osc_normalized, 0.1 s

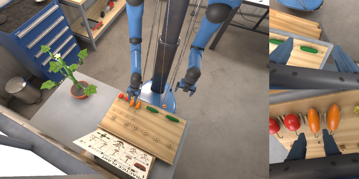R 394 -129 82, 33 -4 -94, 7 100 -1, 40. L 273 216 225, 0 0 -100, 0 100 0, 94. Base. Camera 859 90 1158, -45 -19 -87, -36 93 -2

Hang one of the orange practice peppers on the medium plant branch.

[-0.002, 0.002, -0.005, 0.000, 0.000, 0.000, 0.15, 0.000, 0.000, 0.000, 0.000, 0.000, 0.000, -1.00, 0.000, 0.000, 0.000]
